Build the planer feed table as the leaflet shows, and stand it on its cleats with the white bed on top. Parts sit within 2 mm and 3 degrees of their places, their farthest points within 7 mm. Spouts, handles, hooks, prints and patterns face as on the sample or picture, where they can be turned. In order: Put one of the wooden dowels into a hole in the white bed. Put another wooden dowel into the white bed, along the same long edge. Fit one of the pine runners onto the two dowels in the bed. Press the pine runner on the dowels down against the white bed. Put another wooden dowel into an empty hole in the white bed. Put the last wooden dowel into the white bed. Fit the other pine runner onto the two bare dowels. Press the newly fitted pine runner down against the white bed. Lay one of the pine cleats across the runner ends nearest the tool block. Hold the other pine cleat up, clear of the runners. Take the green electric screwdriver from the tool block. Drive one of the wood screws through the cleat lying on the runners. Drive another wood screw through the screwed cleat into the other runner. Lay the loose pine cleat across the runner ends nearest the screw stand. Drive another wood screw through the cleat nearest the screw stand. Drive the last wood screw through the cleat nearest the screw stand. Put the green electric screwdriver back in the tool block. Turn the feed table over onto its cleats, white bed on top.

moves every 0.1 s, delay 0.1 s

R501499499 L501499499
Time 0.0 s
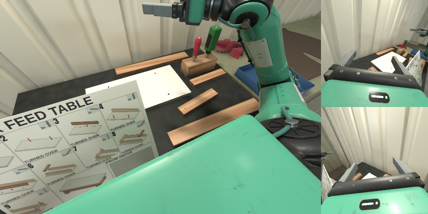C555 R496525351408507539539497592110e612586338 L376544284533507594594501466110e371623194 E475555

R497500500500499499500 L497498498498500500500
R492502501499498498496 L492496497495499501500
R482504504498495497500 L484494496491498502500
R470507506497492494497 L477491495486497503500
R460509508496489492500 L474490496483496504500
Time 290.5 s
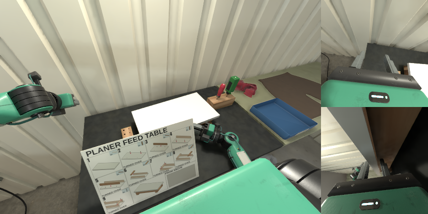C545 R538642357410499543499600500034e604646241 L398597351475570567594500535060e348547247 E480545

R521498489
R524497487
R523497488500499501500
R518490491
R512480494
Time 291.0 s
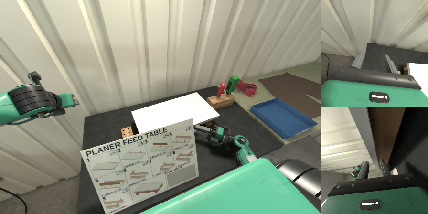C545 R549642352410500543500600500034e608643235 L398597351475570567594500535060e348547248 E480545

R507469495
R506461496
R505460497e513492503
R503465497
R502475498
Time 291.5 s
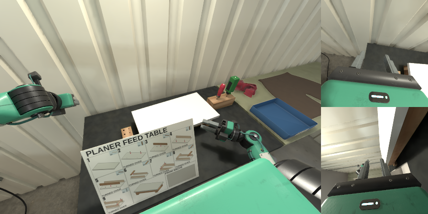C545 R553626350410500543500600500034e615637234 L398597351475570567594500535060e348547248 E480545

R502486499
R501493499
hold
hold
hold
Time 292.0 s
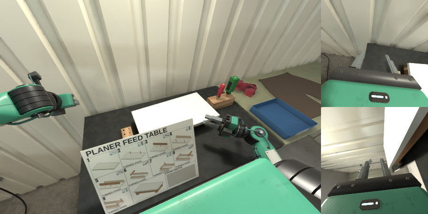C545 R554618349410500543499600500034e618636235 L398597351475570567594500535060e348547248 E480545

hold
hold
hold
hold
hold
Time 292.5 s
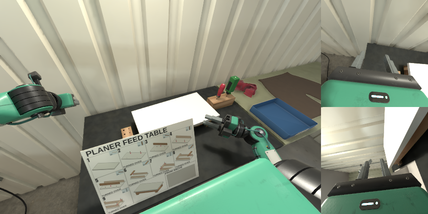C545 R554618349410499543499600500034e618636235 L398597351475570567594500535060e348547248 E480545

hold
hold
hold
hold
hold
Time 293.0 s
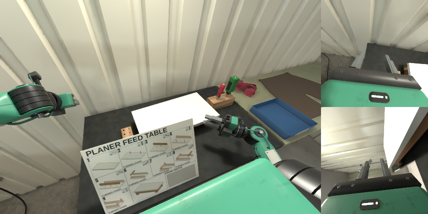C545 R554618349410499543499600500034e618636235 L398597351475570567594500535060e348547248 E480545

done
